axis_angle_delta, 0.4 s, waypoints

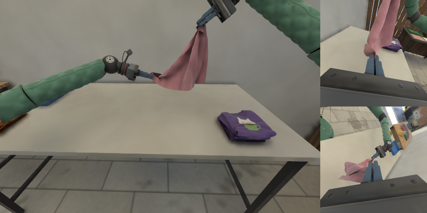R 773 -194 457, -11 78 -61, 32 61 73, 3. L 825 20 215, 2 -95 -31, -100 -2 0, 2. Base. Camera 153 -4 445, 85 -3 -53, -4 -100 0

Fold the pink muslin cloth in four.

right position: 0.2 -2.6 -4.1; rotation: 0.18 0.84 -0.51 15.8; gripper: 0.6
left position: -0.8 3.2 5.4; rotation: 1.00 -0.02 0.00 5.7; gripper: 0.0
base: 0.0 0.0 0.0
